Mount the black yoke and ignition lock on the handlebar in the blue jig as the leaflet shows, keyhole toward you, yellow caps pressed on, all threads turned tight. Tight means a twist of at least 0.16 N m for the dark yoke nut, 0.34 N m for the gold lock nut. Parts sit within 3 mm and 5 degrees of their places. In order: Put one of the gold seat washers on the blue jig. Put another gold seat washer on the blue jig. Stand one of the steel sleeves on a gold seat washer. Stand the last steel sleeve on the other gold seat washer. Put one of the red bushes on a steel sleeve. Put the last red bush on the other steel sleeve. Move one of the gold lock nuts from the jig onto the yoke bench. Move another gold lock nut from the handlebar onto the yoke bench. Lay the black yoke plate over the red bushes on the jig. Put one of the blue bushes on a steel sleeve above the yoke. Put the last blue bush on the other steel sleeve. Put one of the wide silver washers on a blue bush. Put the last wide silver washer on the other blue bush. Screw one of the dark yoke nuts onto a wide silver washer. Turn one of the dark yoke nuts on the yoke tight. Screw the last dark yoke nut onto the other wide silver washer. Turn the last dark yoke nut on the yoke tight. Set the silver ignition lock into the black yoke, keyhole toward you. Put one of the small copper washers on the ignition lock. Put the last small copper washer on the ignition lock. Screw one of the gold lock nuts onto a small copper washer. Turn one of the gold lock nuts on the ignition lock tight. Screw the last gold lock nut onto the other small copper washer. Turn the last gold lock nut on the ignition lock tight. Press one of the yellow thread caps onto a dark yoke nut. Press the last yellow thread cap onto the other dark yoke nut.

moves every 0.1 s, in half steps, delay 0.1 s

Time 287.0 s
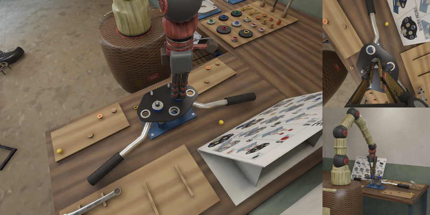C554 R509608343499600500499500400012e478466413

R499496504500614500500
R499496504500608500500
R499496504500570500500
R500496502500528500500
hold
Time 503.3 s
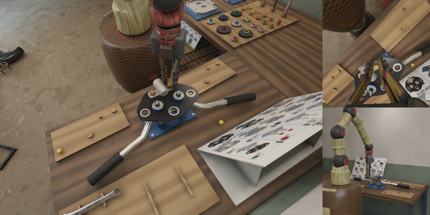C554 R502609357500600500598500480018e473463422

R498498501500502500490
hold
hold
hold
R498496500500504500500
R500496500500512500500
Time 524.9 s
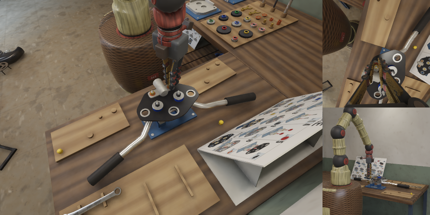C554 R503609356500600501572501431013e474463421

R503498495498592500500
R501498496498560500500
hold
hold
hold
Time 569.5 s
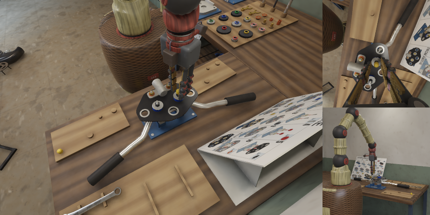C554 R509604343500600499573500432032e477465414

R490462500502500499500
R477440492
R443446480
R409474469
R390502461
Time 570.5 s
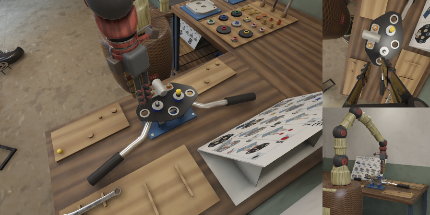C554 R477599331501600501573499432032e466464412

R392524461
R394526463500498502500
R394526463
R394526463
R394524462
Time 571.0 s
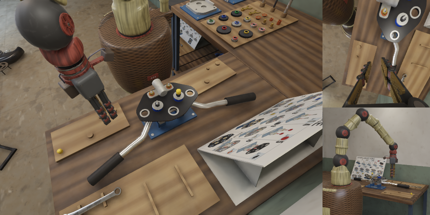C554 R449606322502600501573499432032e456469401

R394524462
R394524463
R394528463
R396532464497498503500
R401540465
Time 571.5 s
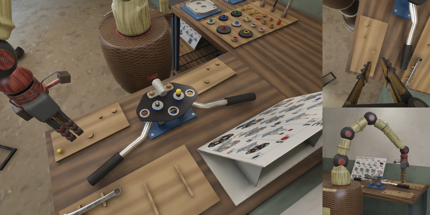C554 R422613312502600501573500432032e444477389

R418554472
R439566479
R467560490
R490544498
R501520502
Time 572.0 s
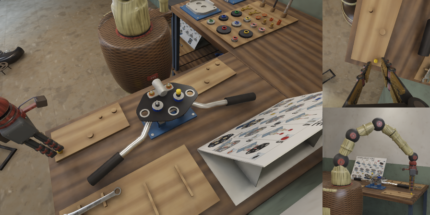C554 R403627305501600501574500433032e432489378

hold
hold
R500498502500500500500
hold
hold
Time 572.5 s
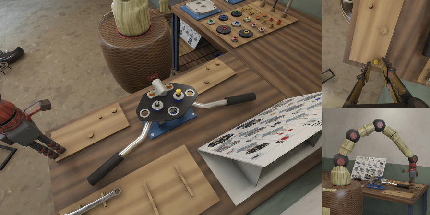C554 R403630305500600500574500433032e432491377

hold
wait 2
R503496503
R505496503
hold
hold
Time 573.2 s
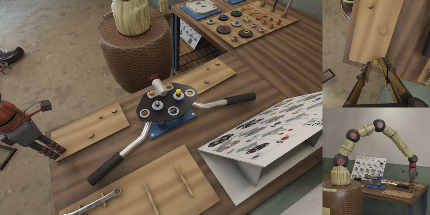C554 R403630305500600500574500433032e432491377

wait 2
R501500504
R503504505
R503508505
R501506504
R501506504
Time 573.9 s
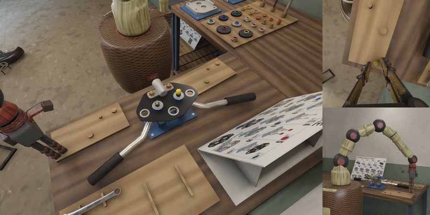C554 R404632306500600500574500433032e432491377

R501506502
R501506502
R500506502
R500506502
R501504502
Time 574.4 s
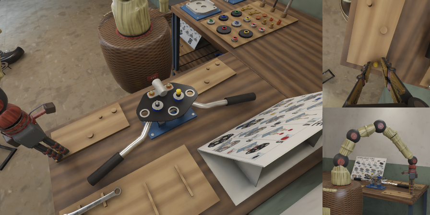C554 R403634306500600500574500433032e432493376

R501500502
hold
hold
R501496502500500500468
hold
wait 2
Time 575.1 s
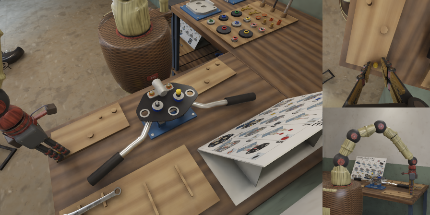C554 R404635306500600500574500433032e432493376

hold
hold
hold
hold
hold
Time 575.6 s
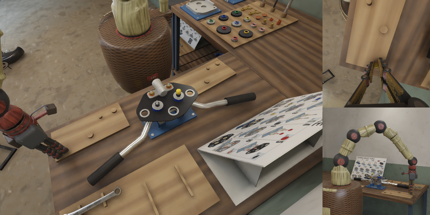C554 R404635306500600500574500433014e432493376

hold
R503492505
R518472509
R541454516
R570446525
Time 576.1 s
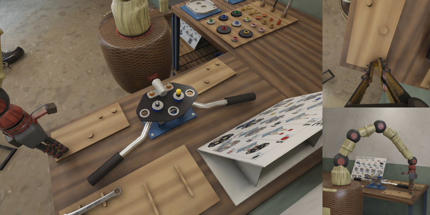C554 R405634306500600500574500433014e433492377

R591452533
R599456535
R599458535
R598458537
R600458537
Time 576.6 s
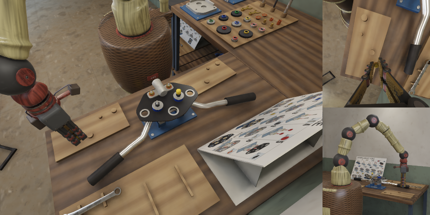C554 R427622313499600500574500433014e446480386

R600458537
R600458537
R601456535
R601456535
R601456535
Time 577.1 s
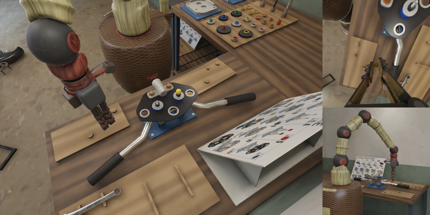C554 R452612322499600500574500433014e458471398

R600458537
R601458535
R601458535
R597460534500500498500
R585468529
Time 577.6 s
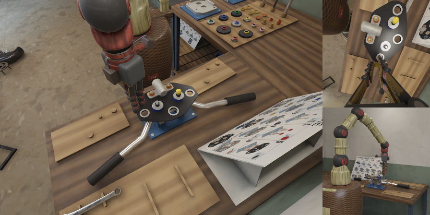C554 R478602330499600500574500433014e467465409

R559490521
R530510512
R509514504
hold
hold
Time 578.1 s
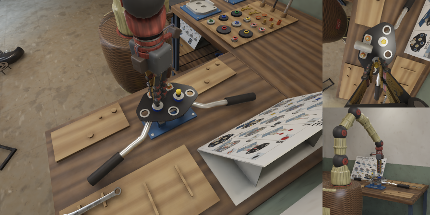C554 R492600334500600500574500433014e471465412

hold
hold
hold
hold
hold
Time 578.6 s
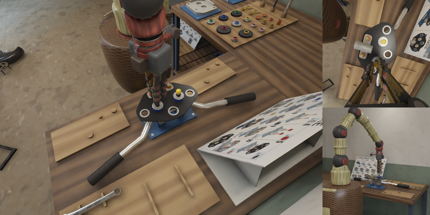C554 R492600334500600500574500433014e471465412

R496496501
hold
hold
R498498500
hold
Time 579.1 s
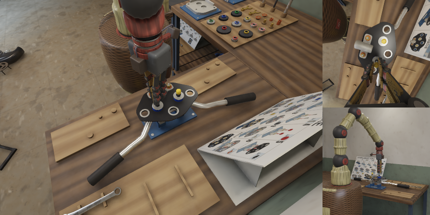C554 R491600334500600500574500433014e471465412

hold
R500500502
R501502504
R501506504
R501508502
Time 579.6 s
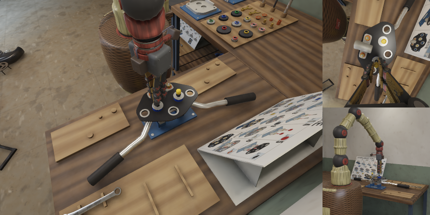C554 R492601334500600500574500433014e471465412

R500508502
R500508500
R498506501
R498506501
R500504502
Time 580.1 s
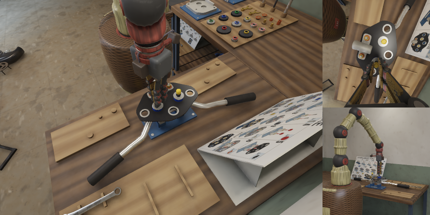C554 R492604334500600500574500433014e472466410

hold
hold
R498502501
R498506501
R499510504
R499514504
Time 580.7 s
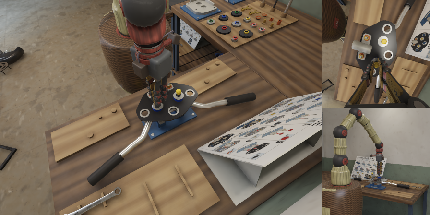C554 R492604334500600500574500433014e472466410

R499518504
R500520502
R500524502
R500498500500500500500
hold
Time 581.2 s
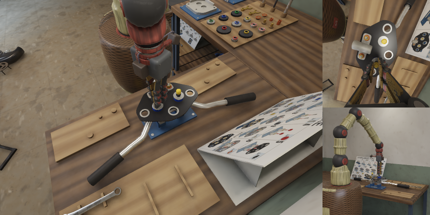C554 R492604334500600500574500433014e472466409

R500498502
hold
hold
hold
R500496502
hold
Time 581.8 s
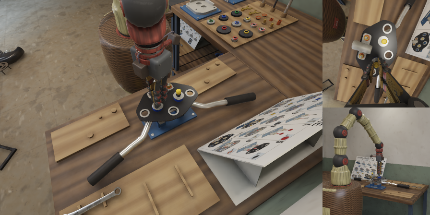C554 R492604334500600500574500433014e472466410

R500494502
hold
hold
hold
hold
R500496502
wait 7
R500498502500500500540
R500498502500500500540
R500498502500500500540
R500498502500500500540
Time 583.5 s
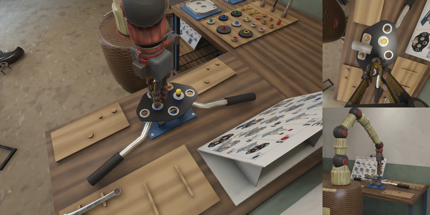C554 R492604334500600500574500433014e472466410

R500498502500500500540
R498496501500500500540
R498496501500500500540
R498496501500500500540
R500498502500500500540
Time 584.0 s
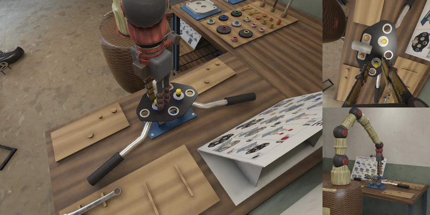C554 R492604334500600500574500433042e472466410

R500498502500500500540
R498498501500500500540
R498496501500500500540
R498496501500500500540
R500496502498500500533
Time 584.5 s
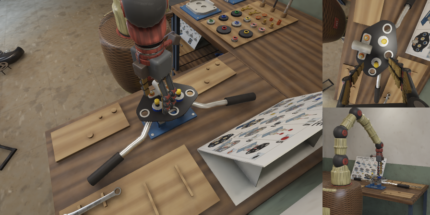C554 R492604334500600500574500433087e472466410

hold
hold
hold
R498498501
R499492504502498500500
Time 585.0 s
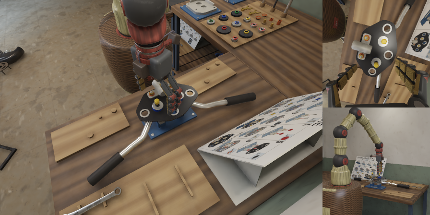C554 R492604334500600499574500433119e472466410

R498468516502490500500
R499440531500480500500
R497422553500464500500
R499420570500452500500
R498424574502448499500
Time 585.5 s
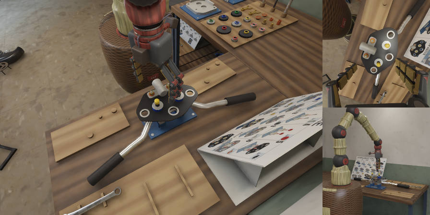C554 R492595340500600500583500444119e469462420

R498436567502452499500
R499468547502466500500
R500498527502482500500
R498508508502492500500
hold
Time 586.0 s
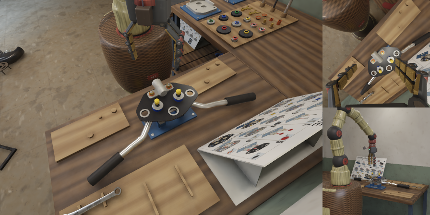C554 R492583354500600499597500476119e465457437

hold
R497496503
hold
hold
hold
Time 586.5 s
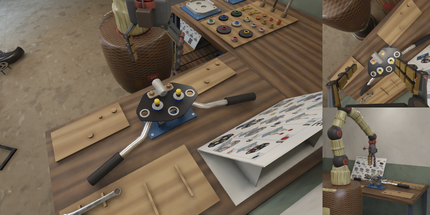C554 R492584354500600500597500477119e465457437

R489502501500490500460
R481504503500480500460
R476506504500476500460
R476506504500476500500
R476508504500474500500
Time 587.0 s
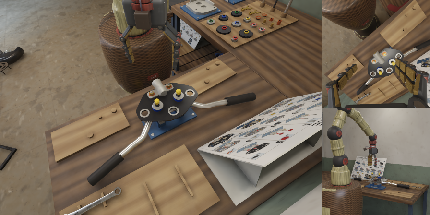C554 R490585354500600500599500488119e465457437

R477508502500474500460
R477508502500474500460
R477506502500476500460
R476506504500476500460
R476506504500474500460
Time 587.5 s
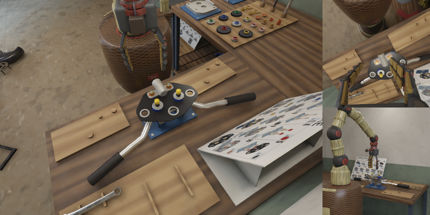C554 R484588355500600500599500511085e464458437

R476508504500474500460
R477508502500476500460
R477512502500474502460
R476518504500474502465
R478526505500478500500
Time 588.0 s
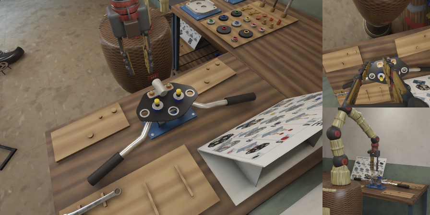C554 R478591355500600500594500533039e464458437

R483534504500482500500
R487540503500488500500
R493542502500492500500
R495542503
R498542501
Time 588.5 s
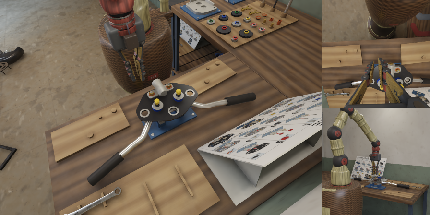C554 R475600356500600501588499547013e464460431

R499544504
R499544504
R500538502
R498532501
R498518501
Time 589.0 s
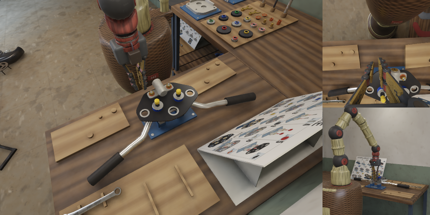C554 R474612356500600501588500547013e465463422

hold
R500496502
hold
hold
hold
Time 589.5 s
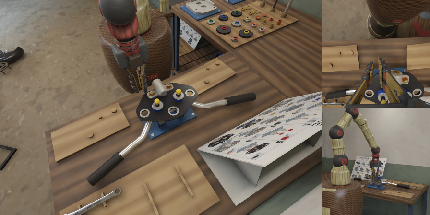C554 R474614356500600500588500547013e465464421

R500498500
R500498498
R500498498
R501496496
R503496497
R503498497
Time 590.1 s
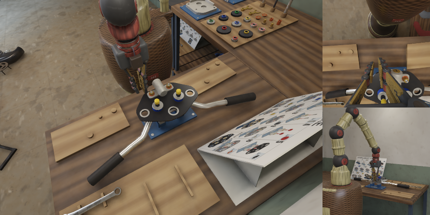C554 R475614355500600500588500547013e466464420

R503498497
R501498496
R501496496
R498498501
hold
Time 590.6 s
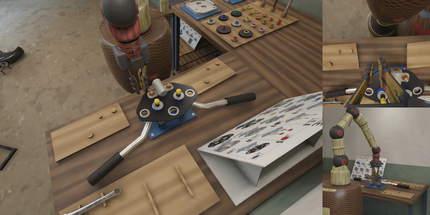C554 R476614354500600501588500547013e466465419

hold
R500496502
hold
hold
R500496500
hold
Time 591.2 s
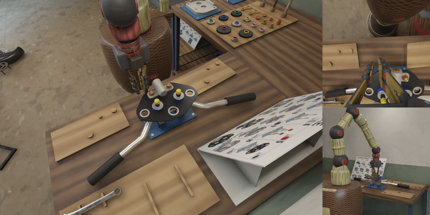C554 R476614354500600501588500547013e466464419

R500498498
R501498496
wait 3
R501498496498500500500
hold
hold
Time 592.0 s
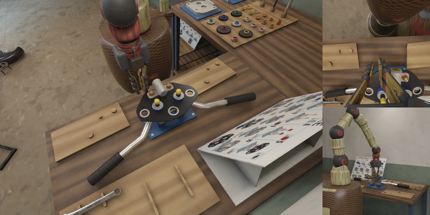C554 R476614354500600501588500548013e466465419

hold
R501498494
hold
R504498493
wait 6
R504496491
R505496489
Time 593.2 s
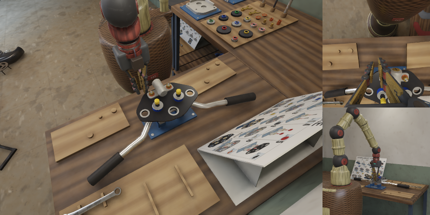C554 R476614354500600501588499548013e466465418

hold
hold
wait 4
R500498500496502499540
R493496511496502499540
R486492523498500500540
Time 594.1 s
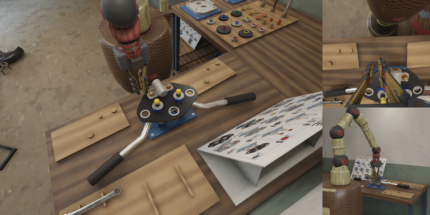C554 R476614354500600500588500547013e466465418

R482482533500500500540
R486460525500500500540
R495438513500500500540
R507424504500500500540
R521420499500500500540
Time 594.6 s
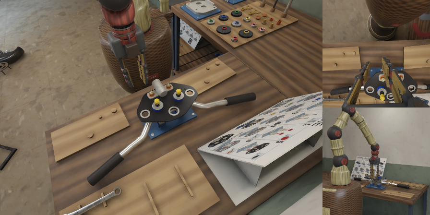C554 R473605359500600500588500547043e464461428

R541424492500500500540
R555432487502500500540
R563442485502500500540
R564448483500500500540
R550460488500500498536
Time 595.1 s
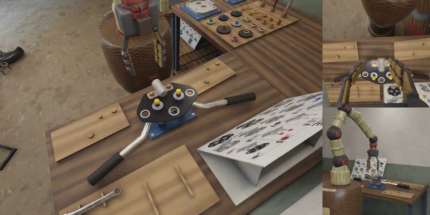C554 R486588356499600500588501547088e464458437

R532472494500500498500
R515486498
hold
hold
hold
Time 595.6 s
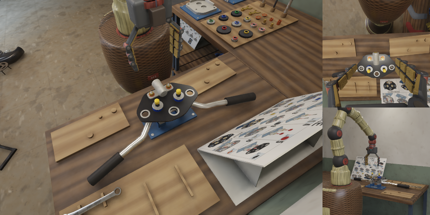C554 R492584354500600500588500547120e465457437

hold
hold
hold
hold
hold
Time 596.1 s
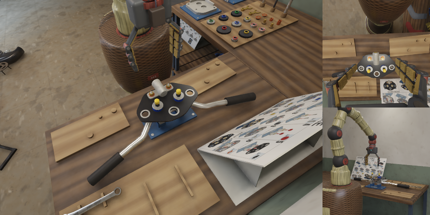C554 R492584354500600500588500547120e465457437

hold
hold
hold
hold
hold
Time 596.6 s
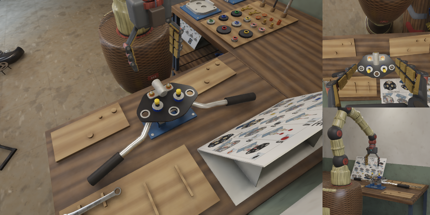C554 R492584354500600500588500547120e465457437

done
